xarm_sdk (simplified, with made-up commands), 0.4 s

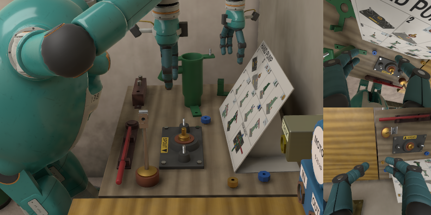R 379 -261 336, 1 1 -100, 0 100 1, 36, tips 0 -27 145, 12 26 146, -12 26 146. L 563 168 238, -2 -2 -100, 34 -94 1, 83, tips 0 51 146, 12 -49 147, -12 -50 148. Base. Camera 437 -1281 757, -7 90 -44, 100 6 -4
right.set_servo_cartesian([379.4, -261.4, 336.2, 179.5, 0.6, 179.9])
right.set_gripper_position(244)
right.move_thumb(0.0, -27.1, 145.1)
right.move_index(11.5, 26.2, 146.2)
right.move_middle(-11.5, 26.2, 146.2)
left.set_servo_cartesian([562.6, 168.4, 237.9, 179.2, 1.4, 20.0])
left.set_gripper_position(559)
left.move_thumb(0.0, 50.8, 146.1)
left.move_index(11.5, -49.0, 147.5)
left.move_middle(-11.5, -49.6, 147.8)
base.move(0.0, 0.0, 0.0)

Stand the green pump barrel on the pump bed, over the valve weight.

right.set_servo_cartesian([379.2, -261.3, 335.9, 179.5, 0.6, 179.9])
right.set_gripper_position(247)
right.move_thumb(0.0, -27.4, 145.2)
right.move_index(11.5, 26.8, 146.1)
right.move_middle(-11.5, 26.8, 146.1)
left.set_servo_cartesian([498.3, 222.0, 254.4, 179.8, 0.8, 14.8])
left.set_gripper_position(650)
left.move_thumb(0.0, 57.4, 145.7)
left.move_index(11.5, -55.9, 147.0)
left.move_middle(-11.5, -56.6, 146.9)
base.move(-0.1, -0.1, 0.0)
